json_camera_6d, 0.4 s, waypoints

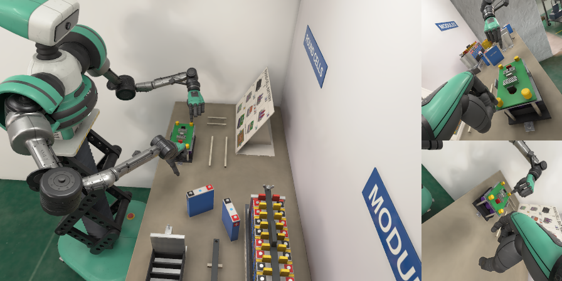R -129 98 1192, 24 73 64, -6 -65 76, 39, tips 15 9 124, 15 84 126, 6 44 74, -10 40 66, -22 39 60. L -88 -99 1457, -3 95 32, -19 -32 93, 0, tips 21 -44 80, 17 -46 124, 6 -44 74, -10 -41 66, -22 -39 60. Base. Camera 1785, 1 -76 -65
{"right": {"position": [-0.129, 0.098, 1.192], "rotation": [-0.969, 0.218, 0.113, -0.058, -0.650, 0.758], "gripper": 0.039, "thumb": [0.015, 0.009, 0.124], "index": [0.015, 0.084, 0.126], "middle": [0.006, 0.044, 0.074], "ring": [-0.010, 0.040, 0.066], "little": [-0.022, 0.039, 0.060]}, "left": {"position": [-0.088, -0.099, 1.457], "rotation": [-0.981, 0.038, -0.189, -0.192, -0.320, 0.928], "gripper": 0.000, "thumb": [0.021, -0.044, 0.080], "index": [0.017, -0.046, 0.124], "middle": [0.006, -0.044, 0.074], "ring": [-0.010, -0.041, 0.066], "little": [-0.022, -0.039, 0.060]}, "base": [0.000, 0.000, 0.000]}

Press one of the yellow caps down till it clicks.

{"right": {"position": [-0.129, 0.098, 1.193], "rotation": [-0.970, 0.218, 0.113, -0.058, -0.649, 0.758], "gripper": 0.040, "thumb": [0.015, 0.009, 0.124], "index": [0.015, 0.084, 0.126], "middle": [0.006, 0.044, 0.074], "ring": [-0.010, 0.040, 0.065], "little": [-0.021, 0.039, 0.060]}, "left": {"position": [-0.099, -0.107, 1.451], "rotation": [-0.981, 0.037, -0.191, -0.192, -0.325, 0.926], "gripper": 0.000, "thumb": [0.021, -0.045, 0.081], "index": [0.019, -0.042, 0.122], "middle": [0.006, -0.044, 0.074], "ring": [-0.010, -0.040, 0.067], "little": [-0.022, -0.039, 0.060]}, "base": [0.000, 0.000, 0.000]}
